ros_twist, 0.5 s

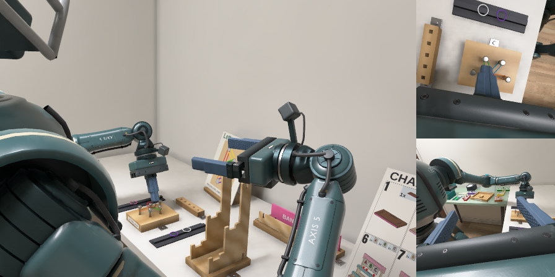R 391 -98 340, -32 95 -7, 94 32 9, 110. L 493 322 70, 0 -41 -91, -100 -1 0, 0. Base. Camera -9 -586 530, 59 77 -25, 80 -60 3

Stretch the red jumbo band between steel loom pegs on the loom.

right_twist: {linear: {x: 0.000, y: 0.000, z: 0.000}, angular: {x: 0.00, y: 0.00, z: 0.00}}
right_gripper: {position: 0.110}
left_twist: {linear: {x: 0.005, y: 0.025, z: 0.000}, angular: {x: 0.00, y: 0.00, z: 0.00}}
left_gripper: {position: 0.000}
cmd_vel: {linear: {x: 0.000, y: 0.000}, angular: {z: 0.000}}
